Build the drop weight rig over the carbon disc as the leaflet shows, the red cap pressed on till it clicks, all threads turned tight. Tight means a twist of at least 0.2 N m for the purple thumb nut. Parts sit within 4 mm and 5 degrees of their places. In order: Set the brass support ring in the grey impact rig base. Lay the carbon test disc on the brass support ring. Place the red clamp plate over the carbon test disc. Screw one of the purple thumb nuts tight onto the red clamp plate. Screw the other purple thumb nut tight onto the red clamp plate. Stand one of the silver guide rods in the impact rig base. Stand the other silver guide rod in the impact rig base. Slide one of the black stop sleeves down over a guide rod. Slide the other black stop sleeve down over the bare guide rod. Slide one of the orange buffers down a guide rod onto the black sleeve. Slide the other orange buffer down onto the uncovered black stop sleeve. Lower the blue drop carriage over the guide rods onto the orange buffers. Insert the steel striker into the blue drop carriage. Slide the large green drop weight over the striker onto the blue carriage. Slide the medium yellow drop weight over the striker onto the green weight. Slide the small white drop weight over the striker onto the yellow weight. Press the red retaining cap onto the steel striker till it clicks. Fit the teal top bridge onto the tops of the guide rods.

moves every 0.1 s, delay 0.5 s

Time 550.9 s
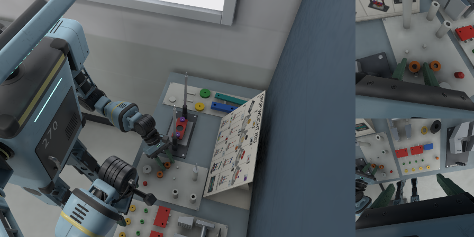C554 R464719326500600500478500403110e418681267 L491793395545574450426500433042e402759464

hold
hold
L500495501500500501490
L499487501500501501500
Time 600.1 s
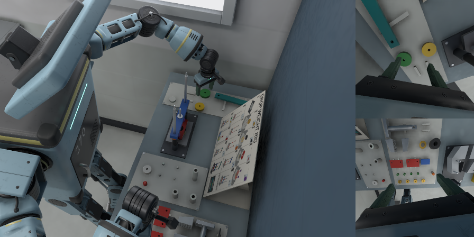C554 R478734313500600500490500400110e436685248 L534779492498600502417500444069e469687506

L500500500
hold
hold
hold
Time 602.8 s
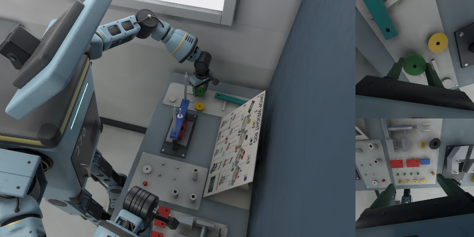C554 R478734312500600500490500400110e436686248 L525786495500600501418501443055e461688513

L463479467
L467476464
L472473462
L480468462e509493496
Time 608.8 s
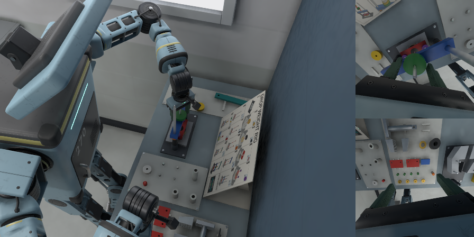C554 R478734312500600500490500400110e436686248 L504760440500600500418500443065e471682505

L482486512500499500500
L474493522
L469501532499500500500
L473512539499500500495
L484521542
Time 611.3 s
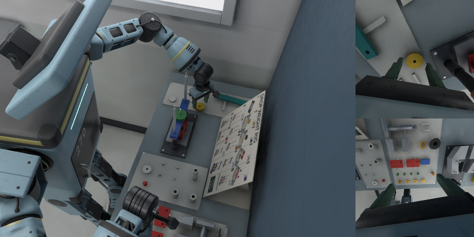C554 R478734312500600500490500400110e436686248 L529789478500600500418500443060e469693505

L500516500
L500512500
L500507500
hold
hold
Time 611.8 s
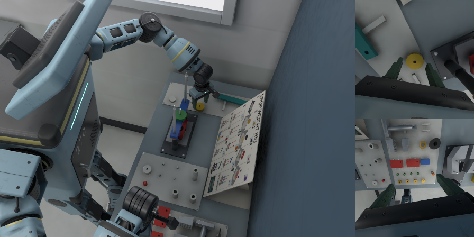C554 R478734312500600500490500400110e436686248 L529790478500600500418500443060e470693505

L500500499500500500476
hold
L500500500
hold
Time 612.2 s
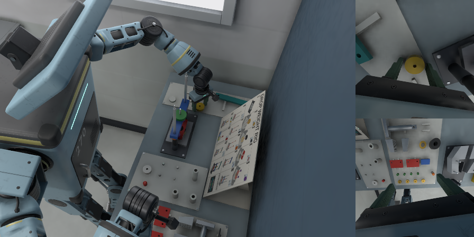C554 R478734312500600500490500400110e436686248 L529795479500600500418500443060e470696503

L500498500
L500491500e501492502
L499481501
L493470504
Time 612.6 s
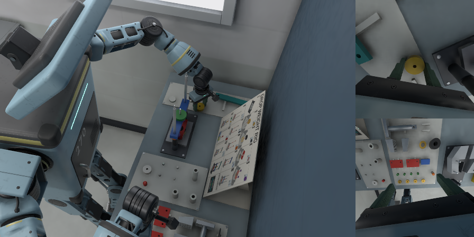C554 R478734312500600500490500400110e436686248 L529795478500600500418500443048e470696503

L483464508
L471466511
L460473512
L453479506
L451481497
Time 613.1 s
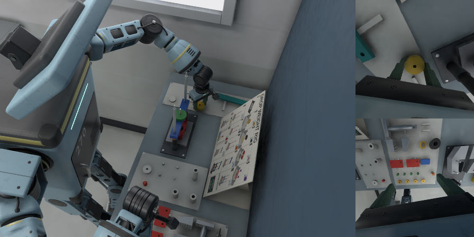C554 R478734312500600500490500400110e436686248 L529791478500600500418500443047e470693504

L455480485e473490516
L459478475500499501500e482491510
L465477467e492494504
L470476463
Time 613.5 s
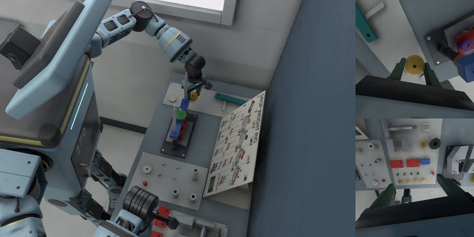C554 R478734313500600500490500400110e436686248 L515777483500600500418500443047e454684519

L478473460500499500500
L484472458
L494469458
L504467460500501501500
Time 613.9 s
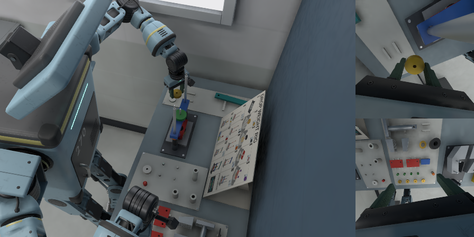C554 R478734313500600500490500400110e436686248 L498769477500600500418500443047e446681524

L518468464
L530474470e534487475
L534484476500501500500e529490476
L531495483e523495480
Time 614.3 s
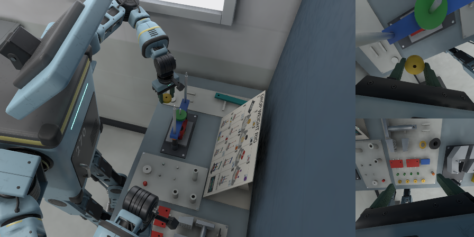C554 R478734312500600499490500400110e436686248 L487756458500600500419500442047e451679521

L520504490
L510508495
L504505498
hold
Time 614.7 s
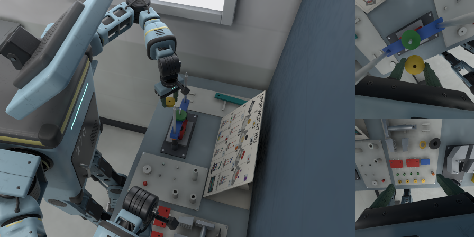C554 R478734312500600499490499400110e436686248 L494745445499600500418500442047e463676513

hold
hold
hold
L500500501
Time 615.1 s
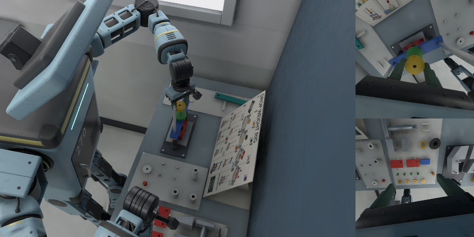C554 R478734312500600500490500400110e436686248 L504745440499600501418500443047e470675507

L500501500
L500502500
L500504500
L500505500
L500506500
L499505500
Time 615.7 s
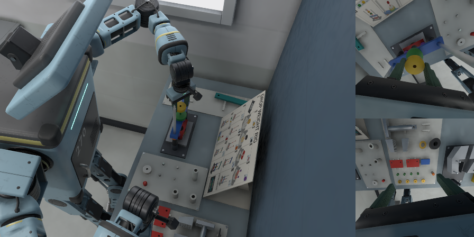C554 R478734312500600500490500400110e436686248 L504746440499600501418500443047e470675507

L499505500
L500505500
L500506500
L500505500
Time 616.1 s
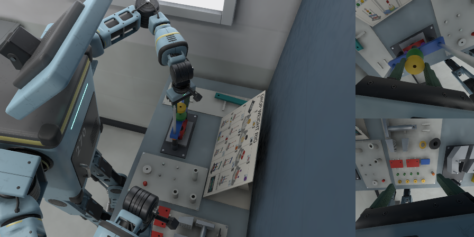C554 R478734312500600500490500400110e436686248 L504748440499600501418500443047e470676507

L500505500
L500505500
L500505500
L500505500
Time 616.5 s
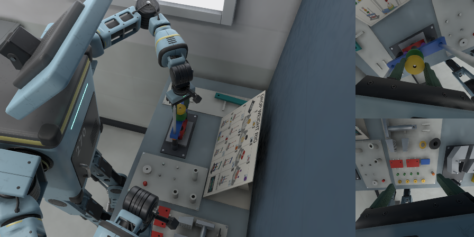C554 R478734312500600500490500400110e436686248 L504750440499600501418500443047e470677506

L500505500
L500505500
L500505500
L500506500
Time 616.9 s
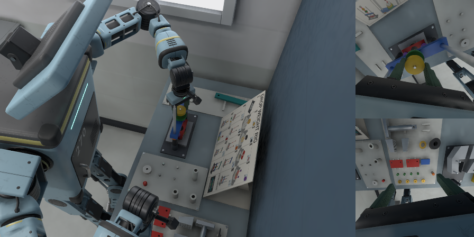C554 R478734312500600500490500400110e436686248 L504753440499600501418500443047e471679506

L500505500
L500504500
hold
hold
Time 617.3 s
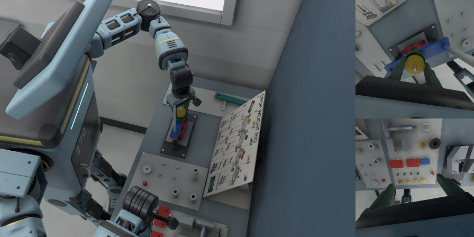C554 R478734312500600500490500400110e436686248 L504755440499600501418500443047e471680506

L500500500
hold
hold
hold
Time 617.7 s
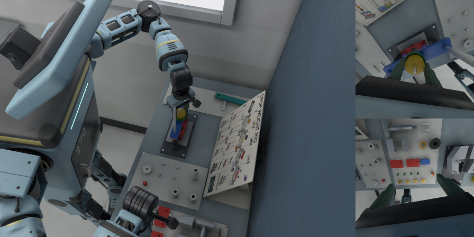C554 R478734312500600500490500400110e436686248 L504757440500600500418500443047e471680506

hold
hold
L500500500500500500510
L500500500500500500509
hold
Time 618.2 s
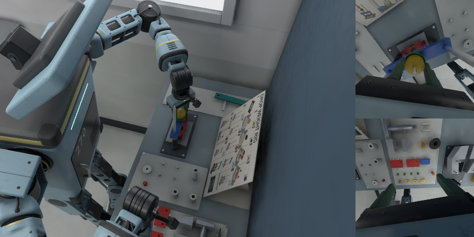C554 R478734312500600500490500400110e436686248 L504757440500600501418500443047e471680506

hold
L499496500
L498488501500499500500
L490483502500496500500
L476484504500491500500
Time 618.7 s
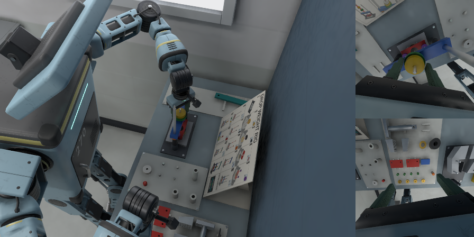C554 R478734312500600500490500400110e436686248 L504757440500600500418500443056e471680506

L464491501500488501500
L458499493500488501500
L459510481501490501496
L465521469501493501500e521511479
L473528462
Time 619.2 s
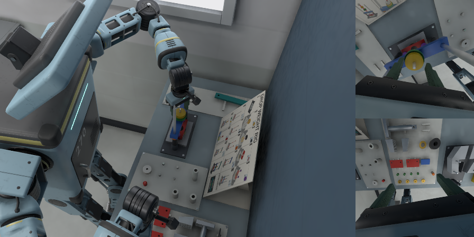C554 R478734312500600500490500400110e436686248 L501752440500600500420500439056e468678509

L478531459500498500500
L481532458
L484533457
L487534457499498500500
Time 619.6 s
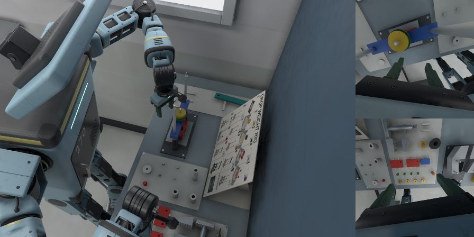C554 R478734313500600499490500400110e436686248 L486752437499600501430500428052e467680509

L488534457499495500500e513530454
L489533459499492499500e508529456
L491532461499490499500e503530460
L493526468499491499500e499525468
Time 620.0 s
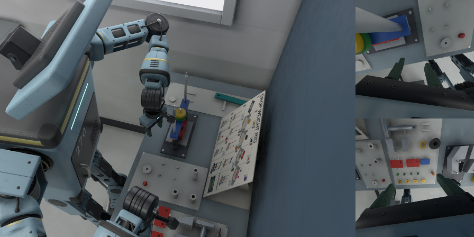C554 R478734312500600499490499400110e436686248 L475767418499600502433500426052e482693488

L496518477499494499500e499517477
L499510487
L499505495
hold
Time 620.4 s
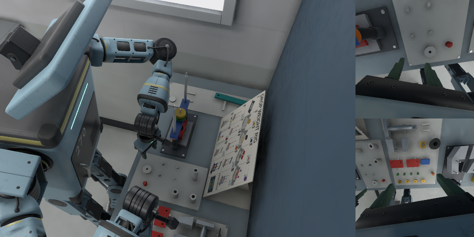C554 R478734312500600499490499400110e436686248 L470781400499600501440500420052e486706469

hold
hold
hold
L500507500
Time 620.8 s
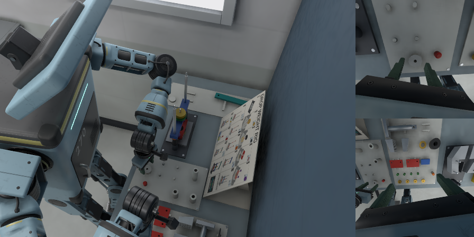C554 R478734312500600500490500400110e436686248 L468788391500600500446500416052e485711463

L500514500
L499516500
L499513500
L500507501
hold
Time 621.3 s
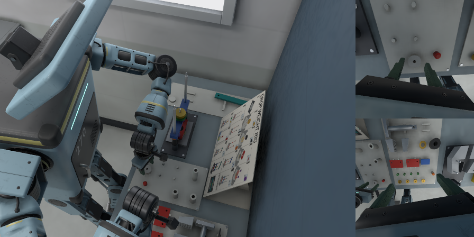C554 R478734312500600500490500400110e436686248 L468788391500600500446500416052e485711463

L500500500
L500500500500500501474
hold
hold
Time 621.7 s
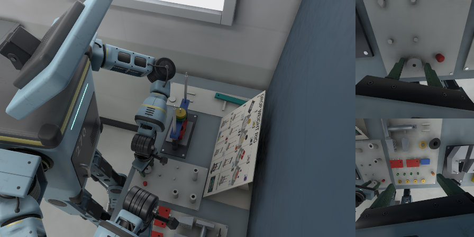C554 R478734312500600500490500400110e436686248 L468794391500600500446500416052e484714462

hold
L500499500
L500492501
L501484503
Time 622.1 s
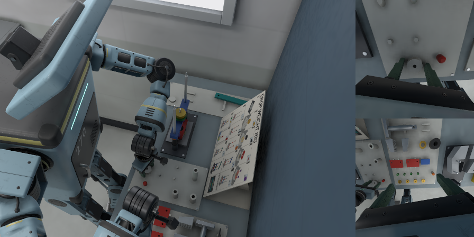C554 R478734312500600500490500400110e436686248 L468795391499600500446500416040e484714462

L503477512
L504473524
L506469533e501474535
L508467538e498470539
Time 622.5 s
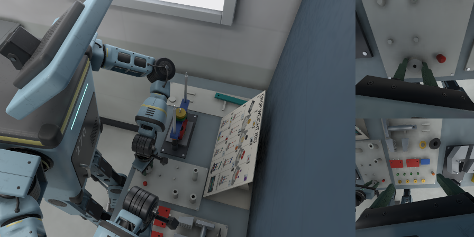C554 R478734312500600500490500400110e436686248 L468794391499600500446500416037e484714463

L510467540e493470543
L511468541e487471543
L513468541501500500500e483471543
L515468539e480471541
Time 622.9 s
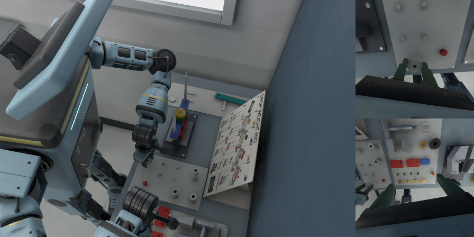C554 R478734312500600500490500400110e436686248 L470782400499600500446500416037e485706473

L517468537500499500500e478473537
L520467535500498500500e477474534
L524466532501497500500
L528465527501496500500
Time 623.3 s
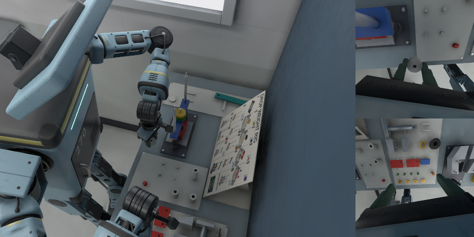C554 R478734312500600500490500400110e436686248 L474770416499600500446500416037e482696487

L534469521500495500500
L538475515500494500500
L538485509501494500500
L532496503501496500500
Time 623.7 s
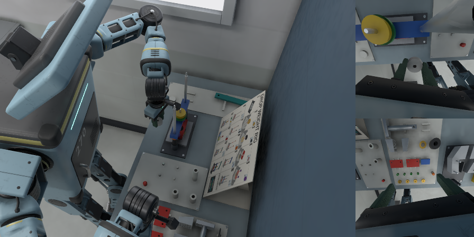C554 R478734313500600500490500400110e436686248 L482756431500600500448499415037e472684504

L520505500500498500500
L510509500
L503507500
L501503500
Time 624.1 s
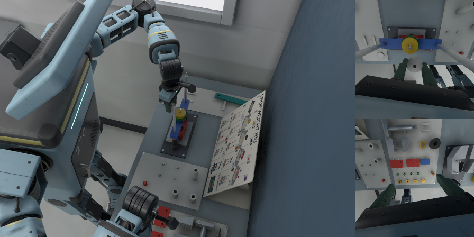C554 R478734312500600500490500400110e436686248 L496743440499600500455500411037e467677510

hold
hold
hold
hold
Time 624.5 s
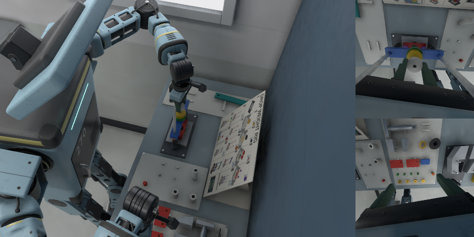C554 R478734312500600500490500400110e436686248 L504746440499600500457500410037e469678507

L499501500
L500503500500499500500
L500505500
L500505500
L500505500e501498499
L500505500
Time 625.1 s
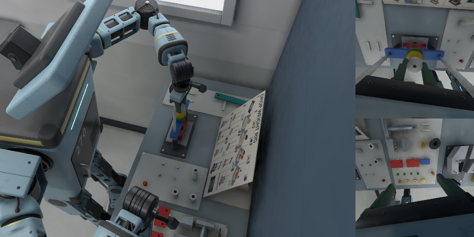C554 R478734312500600500490500400110e436686248 L504746440499600500457500410037e469678507

L500505500
L500506500
L500506500
L500505500
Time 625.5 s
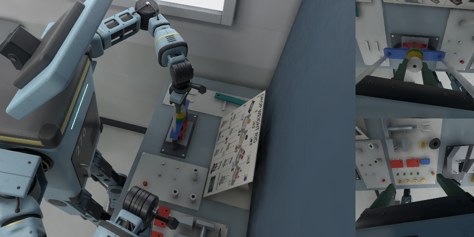C554 R478734312500600500490500400110e436686248 L504748440499600500458500409037e470679507

L500505500
L500505500
L500505500
L500504500
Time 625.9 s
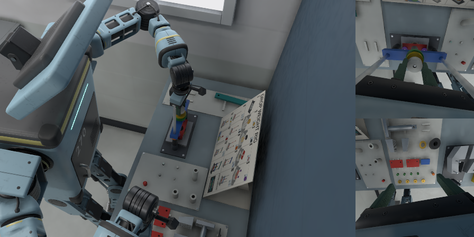C554 R478734312500600500490500400110e436686248 L504751440499600500458500409037e470679507

hold
hold
L500500500
hold
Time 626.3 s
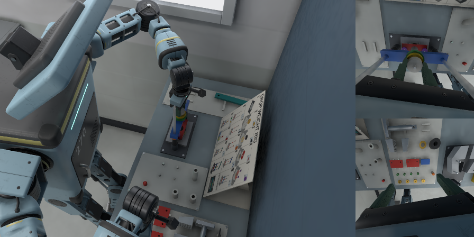C554 R478734312500600500490500400110e436686248 L504753440499600500458500409037e470680507

hold
hold
L500500500500500500510
hold
hold
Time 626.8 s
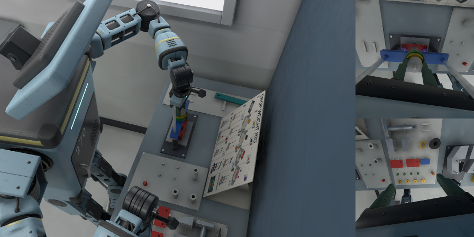C554 R478734312500600500490500400110e436686248 L504753440499600500458500409037e470681506

hold
L500499500
L499494501
L495489501
L483489503
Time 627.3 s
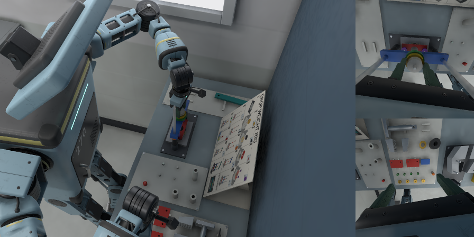C554 R478734312500600500490500400110e436686248 L504753440499600500458500409047e470681507

L470493502
L461504494500501499500
L458514482500501499486
L463523471500500499500e515512485
L471527463
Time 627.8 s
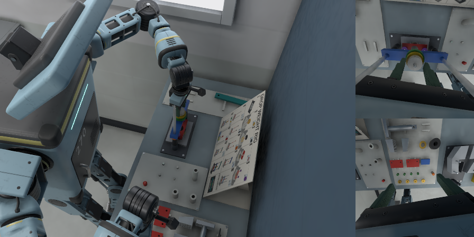C554 R478734312500600500490500400110e436686248 L502750440499600500458500409047e468679508

L476529458499500500500
L479529457499500499500
L482528456
L484528455499499499500e521527453
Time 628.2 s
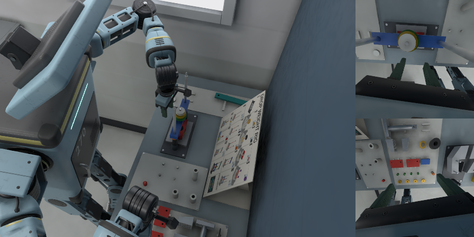C554 R478734313500600499490500400110e436686248 L486753436501600500457500410040e469683507

L485527453498499498500e517527451
L486525452498500497500e513527450
L487521451498500496500e508526449
L489518449497500495500e504524449
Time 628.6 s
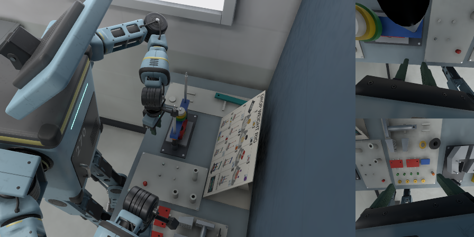C554 R478734312500600499490499400110e436686248 L476765418502600500457501410033e480694490

L494517451497500494500e500520453
L497519457497500495500e497518458
L499516468498501497500
L500512481499501498500
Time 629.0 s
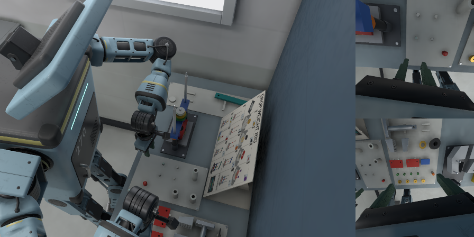C554 R478734312500600499490499400110e436686248 L471776401505600498458500409033e486702474

L501506491
hold
hold
L500500501
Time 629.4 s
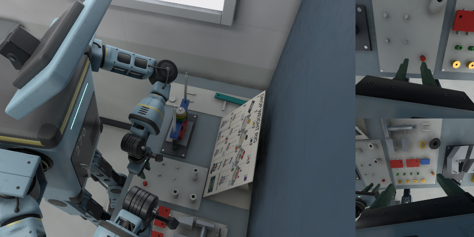C554 R478734312500600499490500400110e436686248 L467785378513599494458500409033e486713450

hold
hold
hold
L500508500
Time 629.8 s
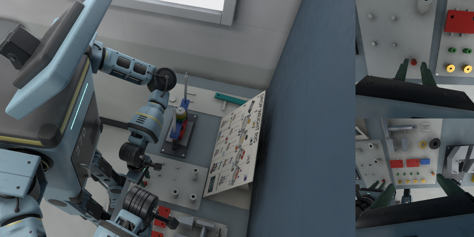C554 R478734312500600500490500400110e436686248 L468787374514599494457501410033e485714448

L500515500
L499517500
L499514500
L500509500
hold
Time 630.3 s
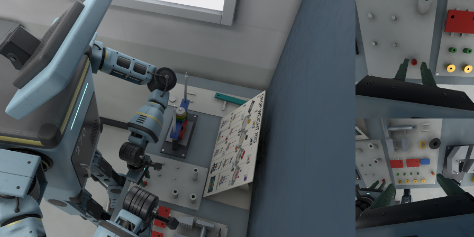C554 R478734312500600500490500400110e436686248 L468788375514599494457500410033e485715448

hold
L500500500500500501468
hold
L500500500500500500500
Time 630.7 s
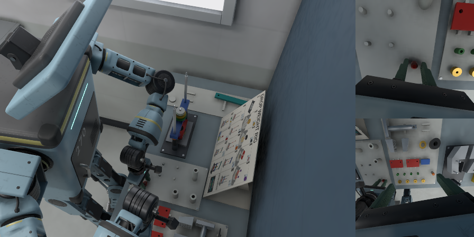C554 R478734312500600500490500400110e436686248 L467794375514599494457501410033e483717448

hold
L500498501
L500492501
L501486503
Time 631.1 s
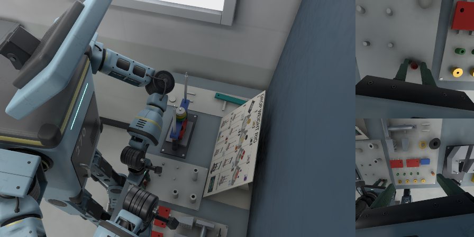C554 R478734312500600500490500400110e436686248 L467794375513599494457500410018e483718448

L503482513e507487513
L506481524e508483524
L508479535e506481536
L510477542e503478545
